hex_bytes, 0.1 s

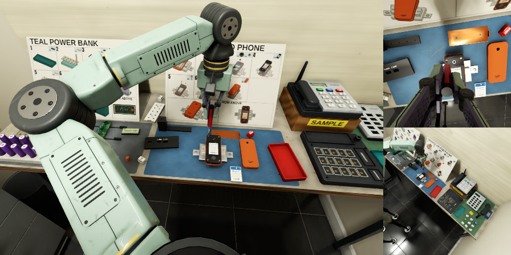R 60 372 439, 0 100 0, 97 0 -23, 13. Base. Head 4 45. Camera 1320, 0 71 70, 100 0 0

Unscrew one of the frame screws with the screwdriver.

7FD80081C800800800FFD800800800800800
